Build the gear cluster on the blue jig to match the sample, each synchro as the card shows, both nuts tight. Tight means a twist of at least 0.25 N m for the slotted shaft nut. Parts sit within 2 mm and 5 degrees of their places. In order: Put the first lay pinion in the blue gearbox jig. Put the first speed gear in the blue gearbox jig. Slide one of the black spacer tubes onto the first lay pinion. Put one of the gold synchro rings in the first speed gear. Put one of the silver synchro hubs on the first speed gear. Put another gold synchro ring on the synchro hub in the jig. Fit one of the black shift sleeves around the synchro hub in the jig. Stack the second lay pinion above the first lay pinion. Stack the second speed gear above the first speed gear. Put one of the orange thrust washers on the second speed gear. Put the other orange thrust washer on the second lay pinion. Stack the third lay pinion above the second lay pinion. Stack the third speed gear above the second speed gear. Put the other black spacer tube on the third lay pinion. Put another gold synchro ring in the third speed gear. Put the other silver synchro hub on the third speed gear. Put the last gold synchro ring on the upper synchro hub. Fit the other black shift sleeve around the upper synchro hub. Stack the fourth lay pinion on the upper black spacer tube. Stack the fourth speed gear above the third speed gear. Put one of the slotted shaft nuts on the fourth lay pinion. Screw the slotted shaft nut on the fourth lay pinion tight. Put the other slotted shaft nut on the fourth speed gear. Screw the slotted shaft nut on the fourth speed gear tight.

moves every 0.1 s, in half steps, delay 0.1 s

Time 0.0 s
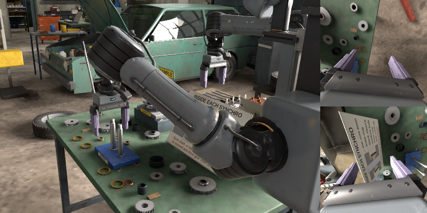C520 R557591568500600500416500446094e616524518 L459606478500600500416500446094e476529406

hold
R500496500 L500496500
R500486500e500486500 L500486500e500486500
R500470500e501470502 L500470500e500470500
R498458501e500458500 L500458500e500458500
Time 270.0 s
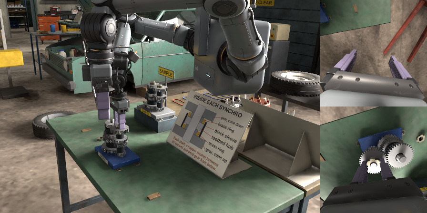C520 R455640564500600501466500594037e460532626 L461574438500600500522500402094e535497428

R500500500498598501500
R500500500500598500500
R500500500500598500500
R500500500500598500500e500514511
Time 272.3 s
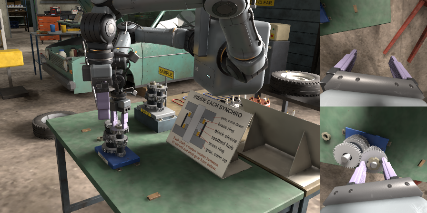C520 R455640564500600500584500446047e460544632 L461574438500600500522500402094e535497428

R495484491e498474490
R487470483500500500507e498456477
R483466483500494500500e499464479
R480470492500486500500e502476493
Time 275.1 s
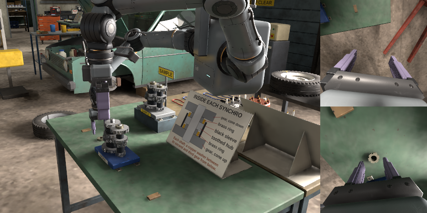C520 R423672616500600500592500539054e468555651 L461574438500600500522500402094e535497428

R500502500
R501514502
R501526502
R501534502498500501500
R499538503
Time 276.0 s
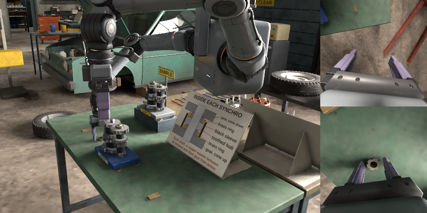C520 R423681616500600499592500539054e468561648 L461574438500600500522500402094e535497428

R500500500500500500460
R500500500500500500460
R500500500500500500460
R500500500
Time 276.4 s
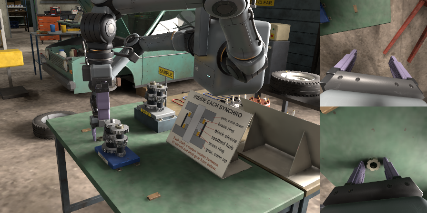C520 R423682617500600499592500539052e468561648 L461574438500600500522500402094e535497428

R500500500500500500460
R500500500500500500490
R500500500500500500490
R500500500500500500490
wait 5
R500486500
R500472500500498500500
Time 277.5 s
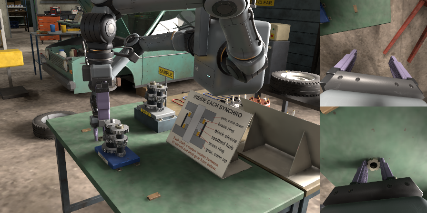C520 R423682617500600499592500539037e468561648 L461574438500600500522500402094e535497428

R500456500500492500500
R499446498500482500500
R500438500500474500500
R503434497500468500500e510472522
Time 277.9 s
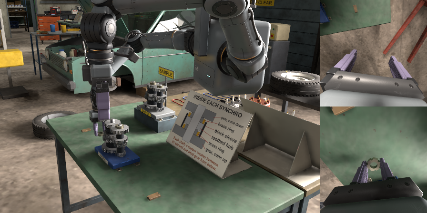C520 R423673616500600499589501545037e469556652 L461574438500600500522500402094e535497428

R508432486500466500500e509468518
R516434473502466499500e503466509
R520438463502466499500e501466504
R525442457499466498500
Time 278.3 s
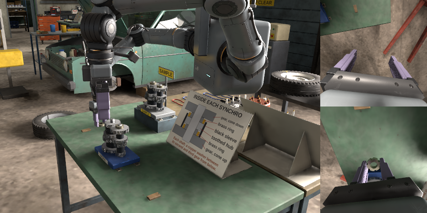C520 R425658613499600500575501566037e471549656 L461574438500600500522500402094e535497428

R527446452499466498500
R530450448500464500500
R532452448500464500500
R531454446499466498500
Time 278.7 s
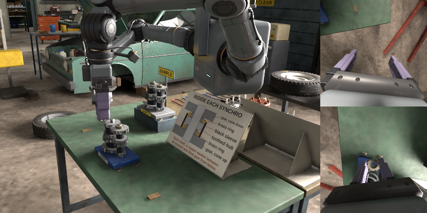C520 R431646603500600500555500584037e471542655 L461574438500600500522500402094e535497428

R533456445499466498500
R533458445500466500500e488472474
R531462446500466500500e488472473
R528468449500466500500e488478474
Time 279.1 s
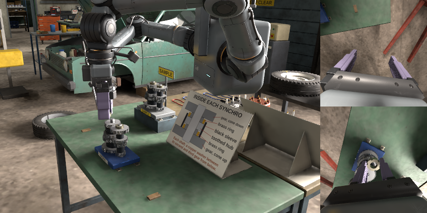C520 R438636591500600500531500595037e469537651 L461574438500600500522500402094e535497428

R525478459499466498500e490482474
R522488466499466498500
R514502476500472500500
R507510485500472500500
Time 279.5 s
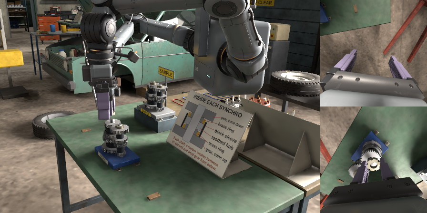C520 R444631582500600500505500600037e467533645 L461574438500600500522500402094e535497428

R504510494500444500500
R501502497500414500500
R500498500500402500500e500484494
R500500500500400500500
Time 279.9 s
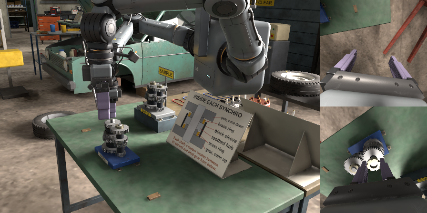C520 R445633580500600500463500593037e466532643 L461574438500600500522500402094e535497428

R500500500500398500500
R500500500500398500500e501482491
R500498500500398500500
R500500500500398500500
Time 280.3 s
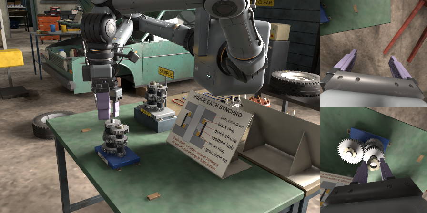C520 R445633580500600500409500541037e466529641 L461574438500600500522500402094e535497428

R500500500500398500500e500506504
R500500500499398498500
R499500503500398500500
R498498501500398500500
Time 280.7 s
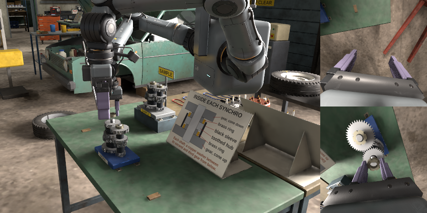C520 R445633580500600500406501465037e466528641 L461574438500600500522500402094e535497428

R500500500500398500500e501478487
R499500498500406500500
R502502499500442500500
R503506501500480500500
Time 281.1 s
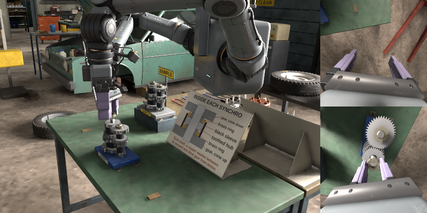C520 R445633580500600500456500410037e466524639 L461574438500600500522500402094e535497428

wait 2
R500500500500500500500
hold
R500502500
R499508498
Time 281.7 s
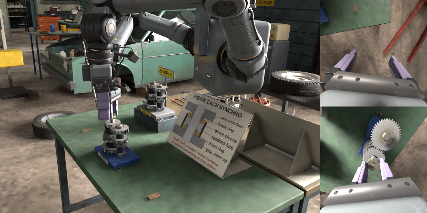C520 R445634580500600500464500407037e466525639 L461574438500600500522500402094e535497428

R501516497
R502518499
R500516500
R498512501
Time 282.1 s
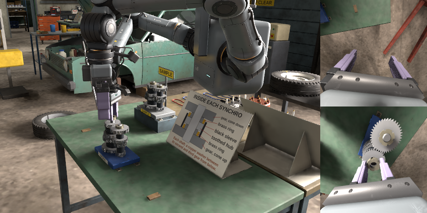C520 R445637579500600500464500407037e465526638 L461574438500600500522500402094e535497428

R500510500
R500508500
R500504500
hold
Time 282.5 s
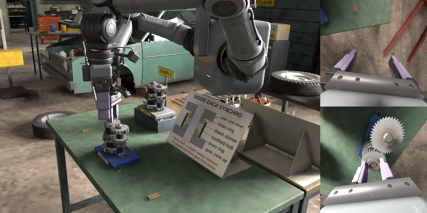C520 R445639580500600500464500407037e464528638 L461574438500600500522500402094e535497428

R500504500
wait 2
R499504498500542500500
R499504498500586500500
R500504500500602500500
R500504500500604500500e499518509
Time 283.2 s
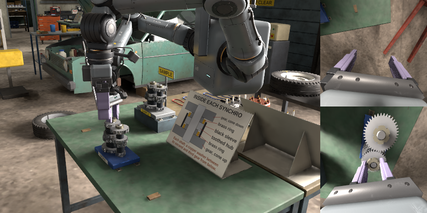C520 R445639580500600500437500422037e464529639 L461574438500600500522500402094e535497428

R500504500500606500500
R500504500498604501500
R500504500498604501500
R500504500500604500500e500514506
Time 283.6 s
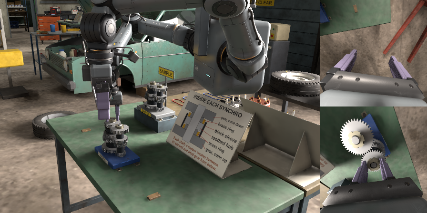C520 R445639579500600500401500489037e464534641 L461574438500600500522500402094e535497428

R502504499500604500500
R502504499500604500500
R502504499500604500500
R502504499500604500500e500516506
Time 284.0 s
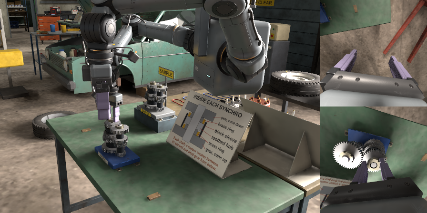C520 R445639580500600500422500562037e464537642 L461574438500600500522500402094e535497428

R502504499500606500500
R502504499500604500500
R502504499500604500500e500512506
R502504499500604500500
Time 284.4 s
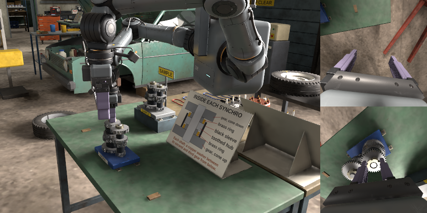C520 R445639580500600500489500599037e465541644 L461574438500600500522500402094e535497428

R502502499500604500500
R501502497500604500500
R501502497500604500500e500510500
R501502497500604500500e499490498
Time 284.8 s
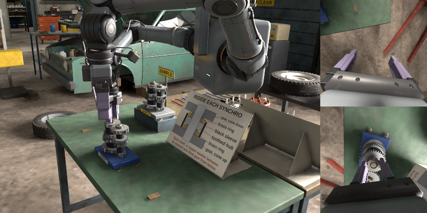C520 R445639580500600500562500578037e465544645 L461574438500600500522500402094e535497428

R501502497500604500500e499490496
R501502497500602500500
R501502497500602500500
R501502497500604500500e499494496
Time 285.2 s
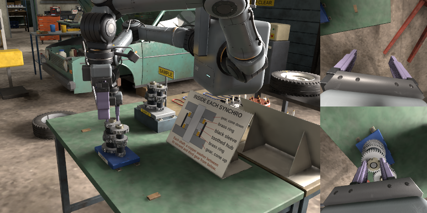C520 R445639580500600500600500502037e465544645 L461574438500600500522500402094e535497428

R501502497500604500500e498484494
R501502497500602500500
R501502497500602500500
R499502498500602500500
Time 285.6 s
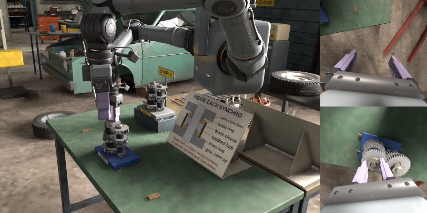C520 R445639580500600500572500431037e465544645 L461574438500600500522500402094e535497428

R499502498500604500500e501510502
R499502498500596500510
R499502498500560500500
hold
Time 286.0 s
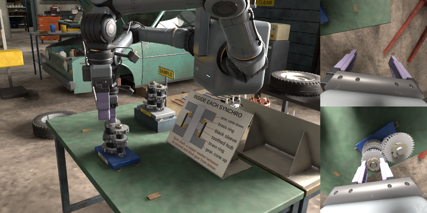C520 R445639580500600500514500401037e465546645 L461574438500600500522500402094e535497428

hold
hold
hold
hold
hold
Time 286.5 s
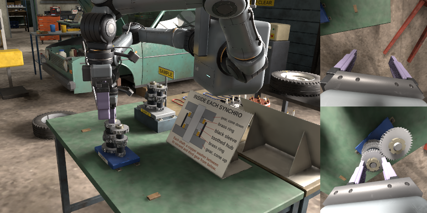C520 R445639579500600500505500400047e465546645 L461574438500600500522500402094e535497428

R500500500500456500500
R500500500500412500500e499490496
R500500500500398500500
R500500500500396500500e499484496
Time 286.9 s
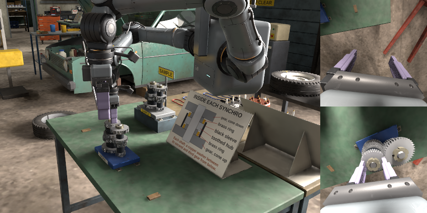C520 R445639579500600500546500411047e465545645 L461574438500600500522500402094e535497428

R500502500500396500500
R500500500500396500500
R500500500500394500500e499484498
R500500500498394501500
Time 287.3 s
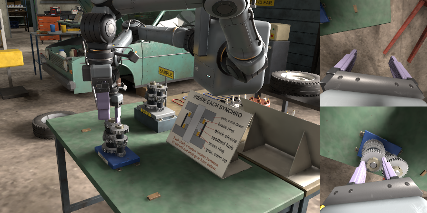C520 R445639580500600500596500471047e465543644 L461574438500600500522500402094e535497428

R500500500500396500500
R502502499500396500500e498482490
R499500498500396500500
R498500501500396500500
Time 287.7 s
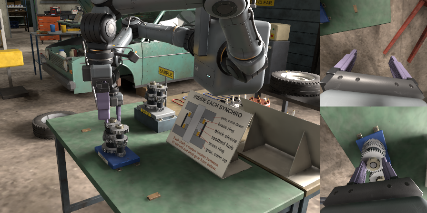C520 R445640579500600500583500556047e464538642 L461574438500600500522500402094e535497428

R501500502500396500500
R500500500500396500500e500480494
R500500500500396500500
R500500500500396500500
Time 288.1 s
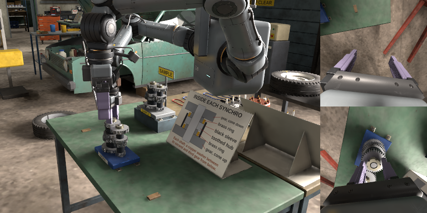C520 R445640579500600500527500596047e464536642 L461574438500600500522500402094e535497428

R500500500498396501500
R500500500500396500500e500482494
R500502500500394500500e499496496
R499500498500394500500
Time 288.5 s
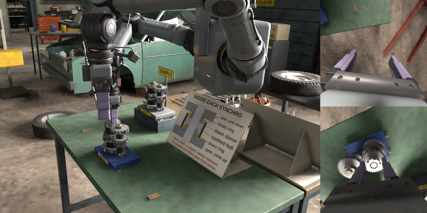C520 R445640579500600500450500587047e464532640 L461574438500600500522500402094e535497428

R501500502500396500500
R500500500500396500500e501504502
R500500500500396500500
R500502500500396500500
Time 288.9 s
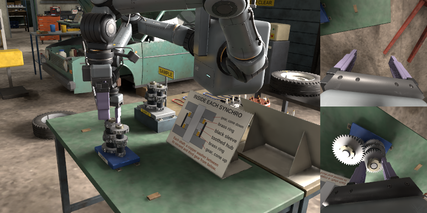C520 R445640579500600500403500525047e464533640 L461574438500600500522500402094e535497428

R500500500500396500500e499498498
R500500500500396500500e500508504
R500500500500396500500
R498500501500396500500
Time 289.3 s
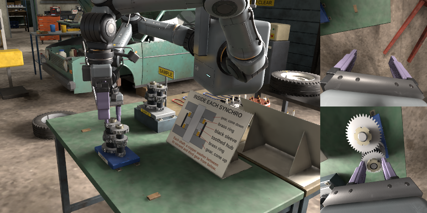C520 R445640579500600500414500449047e464533640 L461574438500600500522500402094e535497428

R500500500500396500500
R500500500500402500500
R501502502502440499500
R500500500500480500500
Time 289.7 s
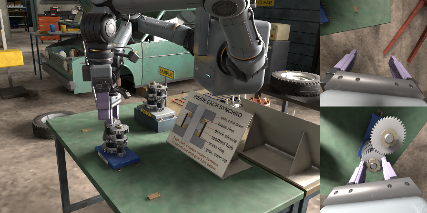C520 R445640580500600500471500404047e464530639 L461574438500600500522500402094e535497428

hold
R500500500500500500460
R500500500500500500460
R500500500500500500460
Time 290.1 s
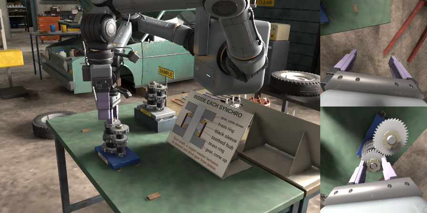C520 R445640580500600500474500403044e464530638 L461574438500600500522500402094e535497428

R500500500500500500460
R499500498500500500490
R499500498500500500490
R499500498500500500490
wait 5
R499500498500544500500e500502500
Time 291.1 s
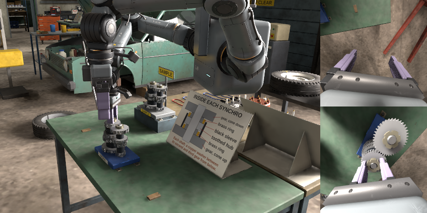C520 R445640580500600500474500403037e464530638 L461574438500600500522500402094e535497428

R499500498500588500500
R499500498500604500500
R500500500500606500500
R500500500500606500500e500512506
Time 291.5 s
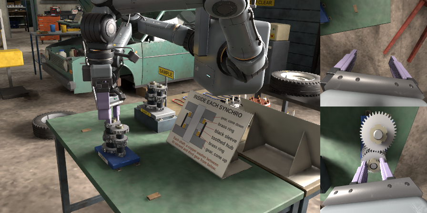C520 R445640580500600500423500437037e464533640 L461574438500600500522500402094e535497428

R500500500500604500500
R500500500500604500500
R500500500500606500500
R500500500500606500500
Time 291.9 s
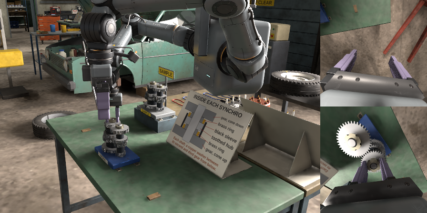C520 R445640579500600500400500501037e464536641 L461574438500600500522500402094e535497428

R502500499500604500500e502512510
R502500499500604500500
R502500499500604500500
R502500499500604500500
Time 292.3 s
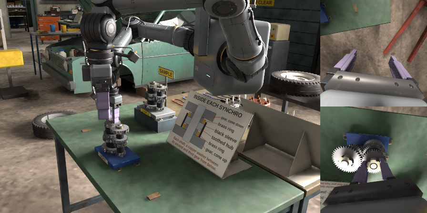C520 R445640580500600500439500579037e464540643 L461574438500600500522500402094e535497428

R502498499500604500500e501510502
R502498499500606500500
R502498499500604500500
R502498499500604500500
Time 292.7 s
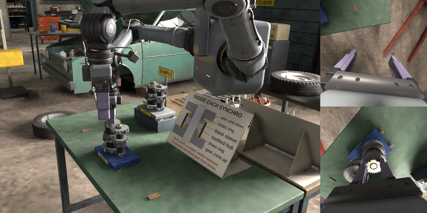C520 R445640580500600500504500600037e465543644 L461574438500600500522500402094e535497428

R501498497500604500500e500510500
R501498497500604500500e498488494
R501498497500604500500
R501498497500604500500e499500498
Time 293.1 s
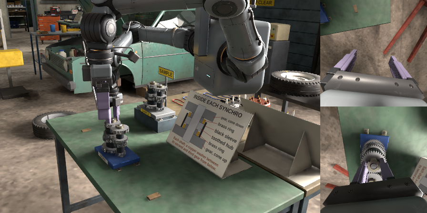C520 R445640580500600500574500568037e465544645 L461574438500600500522500402094e535497428

R501498497500606500500e499500498
R501498497500606500500e499490496
R501498497500604500500
R501498497500604500500e500504500
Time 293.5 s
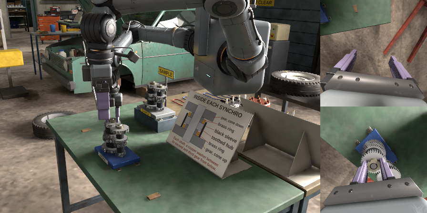C520 R445640580500600500600500494037e465544644 L461574438500600500522500402094e535497428

R501498497500604500500e499500498
R501498497500604500500e499492498
R499498498500604500500e499492498
R499498498500604500500
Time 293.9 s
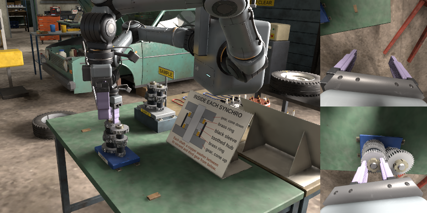C520 R445640580500600500566500425037e465544644 L461574438500600500522500402094e535497428

R499498498500598500510
R499498498501562502500
hold
R499498498500502500500
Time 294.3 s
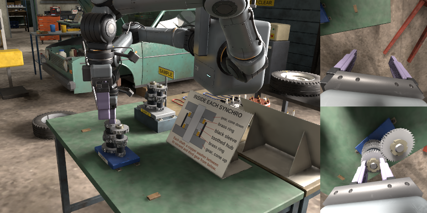C520 R445640580500600500506500400037e465546645 L461574438500600500522500402094e535497428

R499498498500500500500
hold
hold
hold
hold
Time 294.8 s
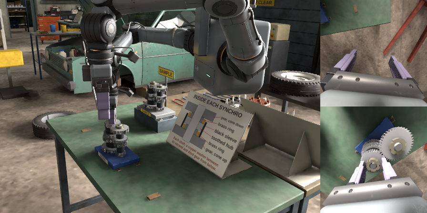C520 R445640579500600500505500400047e465546645 L461574438500600500522500402094e535497428

R500500500500456500500e499488498
R500500500500412500500
R501500502500396500500
R500500500500396500500e499484498
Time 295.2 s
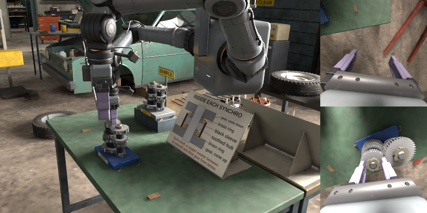C520 R445640579500600500555500416047e465543644 L461574438500600500522500402094e535497428

R500500500500396500500
R500498500500396500500
R500500500500396500500e499484492
R500500500500394500500
